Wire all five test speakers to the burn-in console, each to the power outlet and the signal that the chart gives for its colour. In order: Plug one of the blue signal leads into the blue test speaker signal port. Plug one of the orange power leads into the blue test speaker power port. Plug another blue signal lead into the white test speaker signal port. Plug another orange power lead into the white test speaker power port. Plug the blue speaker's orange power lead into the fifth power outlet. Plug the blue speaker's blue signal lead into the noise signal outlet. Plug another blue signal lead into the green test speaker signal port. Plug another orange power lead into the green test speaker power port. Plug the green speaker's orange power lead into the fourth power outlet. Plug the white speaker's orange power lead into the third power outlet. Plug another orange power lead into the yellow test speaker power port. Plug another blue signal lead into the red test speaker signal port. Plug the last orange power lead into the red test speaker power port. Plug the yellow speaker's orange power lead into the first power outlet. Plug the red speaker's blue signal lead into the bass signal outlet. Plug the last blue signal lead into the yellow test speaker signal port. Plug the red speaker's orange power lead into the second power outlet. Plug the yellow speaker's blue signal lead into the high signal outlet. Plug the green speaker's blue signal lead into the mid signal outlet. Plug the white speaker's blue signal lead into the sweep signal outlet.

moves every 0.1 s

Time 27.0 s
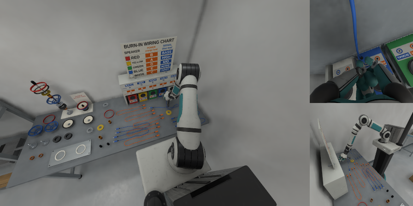C553 R529718436476579556456440567023t500533566i488514590m512509643r491505641l517505583e539579352

R499498508496503507500
R500498507496502505500
R499498505
R499498505
R498498504
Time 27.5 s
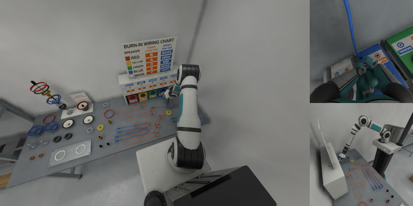C553 R528718440473580553462441571023t500533566i488514590m513508643r492504641l517505583e540581353

R499498505
R498498506
R498498506
hold
hold
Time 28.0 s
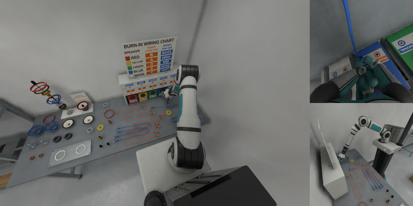C553 R527717442473580553462441571021t500533566i488514590m513506642r492502639l517505583e540581353

R500498501
hold
hold
R499498502
R498497503
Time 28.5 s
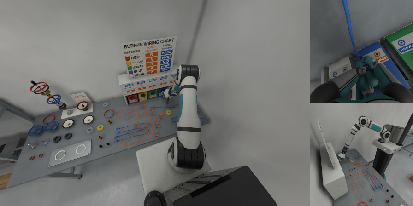C553 R527717442473580553462441571021t500534567i488514590m514505642r492501639l517505583e540581353

R498497503
hold
R500498501
R500499498
hold
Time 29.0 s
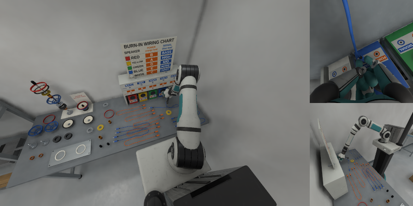C553 R527717442473580553462441571021t500532566i488514590m513506642r492501639l517505583e540581353

hold
hold
Rt500497531m504508500r496508501
Rm503508500r497508500
Rm502509500r497508500
Rm504507499r496509501
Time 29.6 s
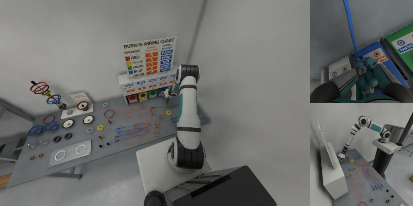C553 R527717442473580553462441571026t500534567i488514590m515513642r491504637l517505583e540581353

R500498500m503503500r494512505
Rm502500500r492515509
Rr491515508
Rt500498531r491515508
Rr490515508
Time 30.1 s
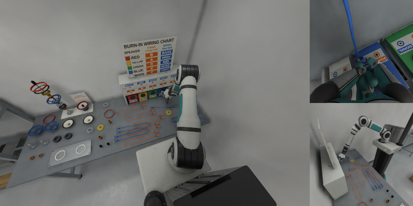C553 R527717441473580553462440571030t500533566i488514590m518515641r489508639l517505583e540581353

Rr489514508
hold
Rr489514507
R500498503500500501500r489515507
R501499499501503504500
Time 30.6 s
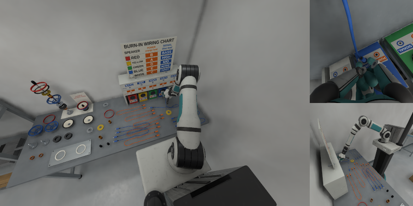C553 R528717442473580554463440571034t500533566i488514590m517515641r483510642l517505583e540581353

R502500495501505507500t500496530r491516507
R502502489502506508500r496516504
R503502487503508508500t500498531r501510502
R504502486503509508500r505501498
R503502487503508507500m497500503r508491498
